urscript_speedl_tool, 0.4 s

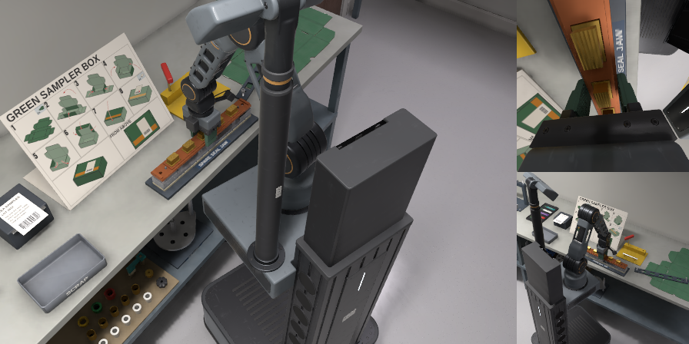R -133 1102 1032, 1 100 -1, 78 -1 -62, 44. Base. Camera 1168, 2 77 63, 100 -2 0

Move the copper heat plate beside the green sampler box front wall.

speedl(in_tool([0.000, 0.000, -0.068, -0.01, 0.00, -0.02]), a=5)
rq_move(163)
set_base([0.000, 0.000, 0.000])
